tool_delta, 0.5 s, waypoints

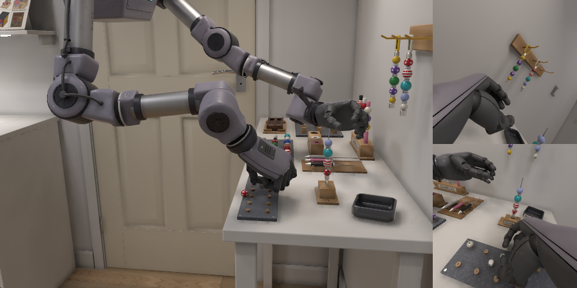R 112 315 837, 3 90 44, 97 7 -21, 6, tips 16 31 108, 22 62 110, 5 43 74, -11 40 66, -27 38 59. L 296 196 917, -17 19 -97, -93 29 22, 21, tips 15 -29 125, 22 -65 126, 5 -65 125, -12 -65 122, -32 -65 109. Base. Camera 338, -1 25 97, 100 2 0

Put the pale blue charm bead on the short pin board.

R518569400492501517502t500498500i500501500m500500499r500500500l500500500 L500500500500500500499t500499500i500500500m500500500r500500500l500500500 B500500500
